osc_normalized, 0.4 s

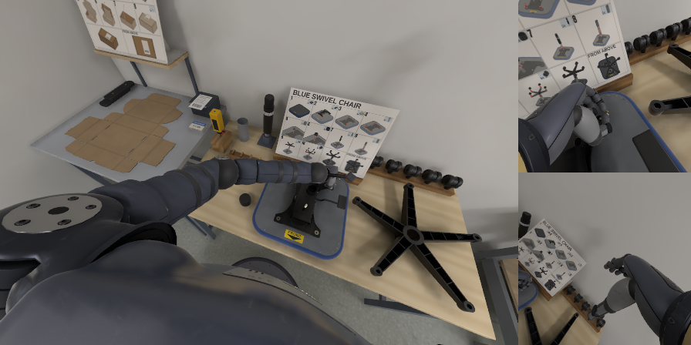R 510 -386 534, 33 12 -94, 88 32 35, 94, tips 15 -8 124, 21 101 125, 4 101 125, -13 102 122, -27 99 105. L 575 -146 71, -4 -42 -91, -100 9 0, 0, tips 17 -35 107, 19 -55 108, 7 -44 69, -10 -41 61, -21 -40 55. Base. Head 21 57. Camera 116 25 728, 51 20 -84, 36 -93 0

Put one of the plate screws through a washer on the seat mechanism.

[0.000, 0.000, 0.000, 0.000, 0.000, 0.000, -0.96, 0.000, 0.000, 0.000, 0.000, 0.000, 0.000, 0.000, 0.000, 0.000, 0.000, 0.000, 0.000, 0.000, 0.000, 0.000, 0.048, -0.093, -0.029, 0.407, -0.040, 0.000, 1.00, 0.000, 0.000, 0.000, 0.000, 0.000, 0.000, 0.000, 0.000, 0.000, 0.000, 0.000, 0.000, 0.000, 0.000, 0.000, 0.000, 0.000, 0.000, 0.000, 0.000]
